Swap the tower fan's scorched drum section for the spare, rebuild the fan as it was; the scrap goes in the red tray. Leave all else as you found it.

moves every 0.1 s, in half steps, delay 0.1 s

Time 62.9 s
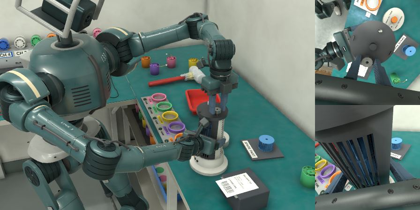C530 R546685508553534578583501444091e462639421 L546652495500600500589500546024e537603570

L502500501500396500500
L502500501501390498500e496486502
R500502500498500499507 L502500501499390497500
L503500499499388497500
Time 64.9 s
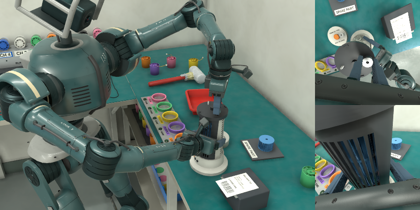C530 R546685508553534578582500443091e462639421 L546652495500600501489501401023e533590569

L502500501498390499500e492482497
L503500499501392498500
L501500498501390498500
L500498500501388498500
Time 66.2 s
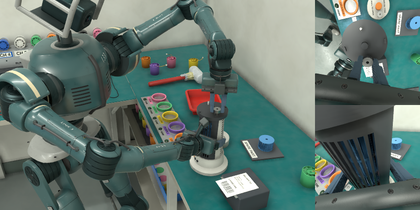C530 R546685508553534578582500443091e462639421 L546652495500600501599500485023e530583568

L500500500500592500500
L502500501500610500500
L502500501502610501500
L501500498502610501500e506514502
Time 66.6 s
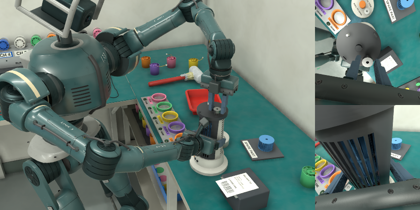C530 R546685508553534578582500443091e462639421 L547652496500600501570500429032e532587569

L501500498501610503500
L500500500499612502500
L502502501500610500500
L500502500500610500500e503510502
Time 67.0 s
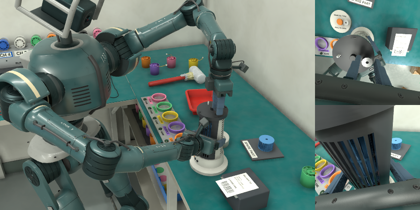C530 R546685508553534578582500443091e462639421 L547652495500600501494501400032e533591570

L500500500500610500500
L500500500500612500500
L500500500502610501500
L500500500502610501500
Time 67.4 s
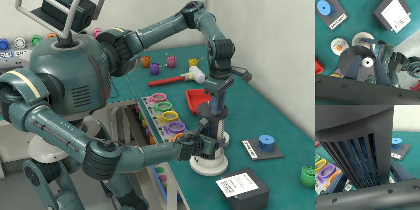C530 R546685508553534578582500443091e462639421 L547652495501600501422501437032e534594570

L500500500501610503500e503510502
L503500499499610502500
L503502499500610500500
L500502500500610500500
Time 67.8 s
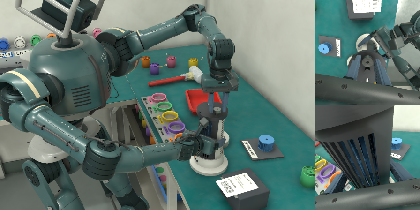C530 R546685508553534578582500443091e462639421 L547652495501600500401501515032e535597570

L500500500502610501500e503510502
L500500500502610501500
L498500499502610501500
L500502500501610503500e502508501
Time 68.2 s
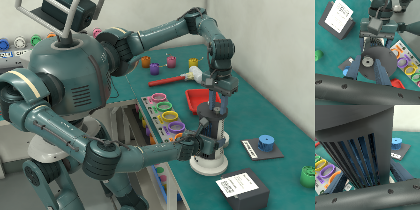C530 R546685508553534578582500443091e462639421 L547652495501600500444500583032e536600570

L502500501499610502500
L500500500500612500500
L500500500502612501500
L501500498502610501500e502506497
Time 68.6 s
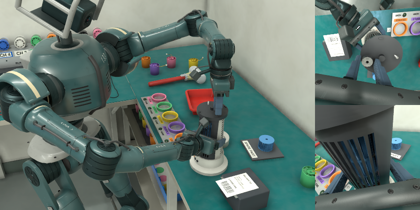C530 R546685508553534578582500443091e462639421 L547652495501600500524500597032e537602571

L501500498499610502500
L500500500500610500500
L501502503502594501489
L500500500502520501500e500498500
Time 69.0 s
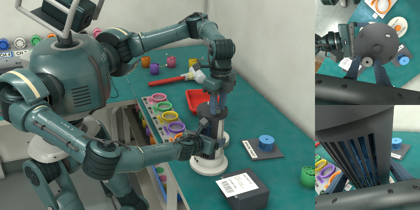C530 R546685508553534578582500443091e462639421 L547652495500600500587500550032e537604570

L501500498500436500500
L503500499499396497500
L503500499499388497500e496486502
L503500499499388497500
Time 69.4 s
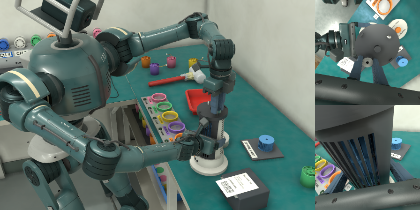C530 R546685508553534578582500443091e462639421 L546652495500600500557500582023e537602570

L503500499498390499500
L502500501498390499500
L502500501501390498500e496484499
L503500499501390498500
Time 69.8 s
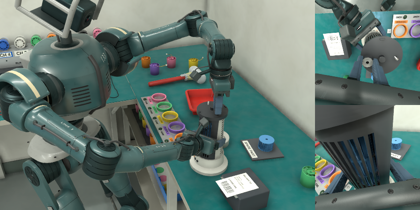C530 R546685508553534578582500443091e462639421 L546652495500600500478500598023e536600571

L503500499498388499500
L503500499498388499500e496486499
L502500501499390497500
L502500501501390498500
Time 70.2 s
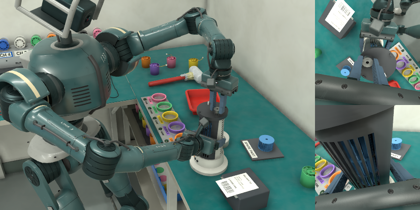C530 R546685508553534578582500443091e462639421 L546652495500600500413500549023e535597570

L502500501500388500500
L502500501498388499500e494484498
L503500499499390497500
L502500501501390498500
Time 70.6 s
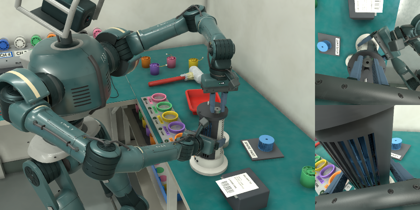C530 R546685508553534578582500443091e462639421 L546652495501600500405501469023e535595570

L502500501501388498500
L502500501501388498500e493480495
L502500501499390497500
L502500501499390497500
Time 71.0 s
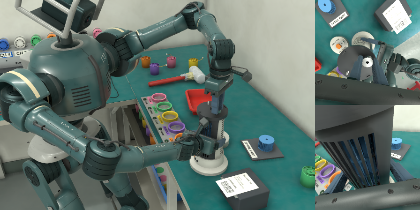C530 R546685508553534578582500443091e462639421 L546652495500600501459501409023e533591570

L502500501500390500500
L502500501500388500500e492480494
L502500501501390498500
L500500500501390498500
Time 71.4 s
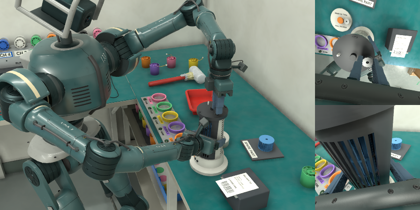C530 R546685508553534578582500443091e462639421 L546652495500600501539501408023e532588569

L500500500500390500500
L501500498500390500500e489478495
L501500498501398498500
L500500500501434498500
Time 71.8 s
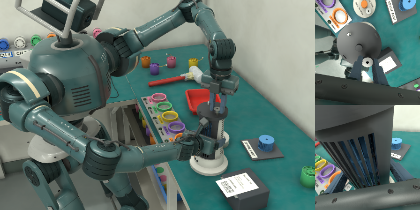C530 R546685508553534578582500443091e462639421 L546652495500600501594501466023e530584568

hold
hold
hold
L500500500500546500509
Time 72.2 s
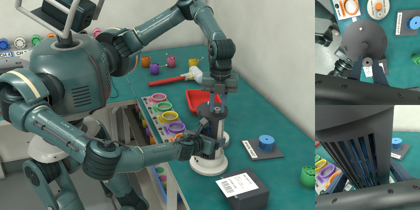C530 R546685508553534578582500443091e462639421 L546652495500600501599500485023e530583568

L500500500500592500500
L502500501499608502500
L502500501499610502500e508516503
L503500499500612500500
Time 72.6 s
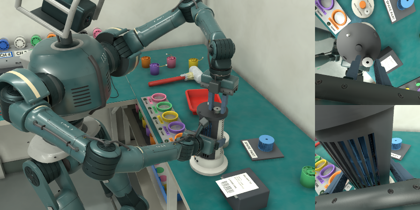C530 R546685508553534578582500443091e462639421 L547652496500600500570500429032e532587569

L500500500500612500500
L500502500502610501500
L500502500502610501500
L501500498500610500500e505512503
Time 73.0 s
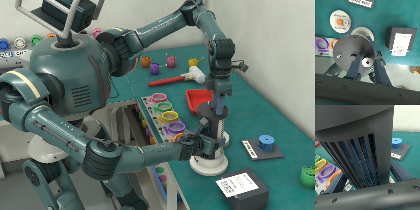C530 R546685508553534578582500443091e462639421 L547652495500600501494501400032e533591569

L502500501500610500500
L500500500499610502500
L500500500501612503500
L500500500502610501500e504510501
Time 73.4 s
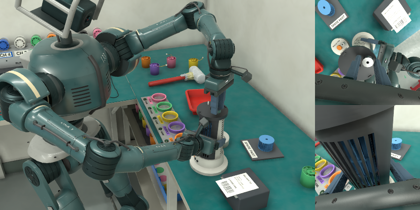C530 R546685508553534578582500443091e462639421 L547652495501600500422501437032e535595570

L501502498500608500500
L501500498500610500500
L502502501502612501500e502510504
L500500500501610503500
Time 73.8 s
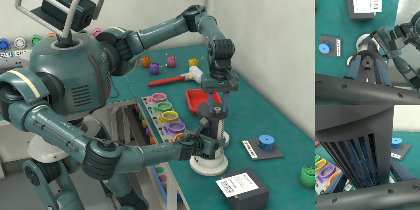C530 R546685508553534578582500443091e462639421 L547652495501600501401501515032e535597570

L500500500499610502500
L502500501500610500500
L500500500502610501500e503508499
L499502497502610501500
